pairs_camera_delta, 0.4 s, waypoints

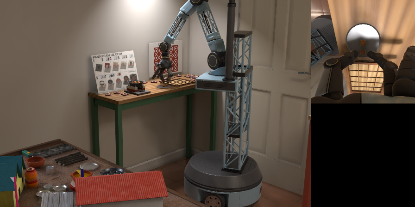R 82 -192 3550, 2 97 23, -67 -16 72, 25, tips 0 -25 176, 30 122 159, 0 23 178, -30 125 157. Base. Camera 770, 0 -97 -25

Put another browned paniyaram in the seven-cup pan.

position x=+9 y=+1 z=+6 rotation rx=-0.1 ry=-1.6 rz=-1.0 grip=+1 thumb thumb_x=+0 thumb_y=+0 thumb_z=+0 index index_x=+0 index_y=+3 index_z=-3 middle middle_x=+0 middle_y=+0 middle_z=+0 ring ring_x=+0 ring_y=-1 ring_z=+0 | base forward=+0 left=+0 turn_left=+0.0
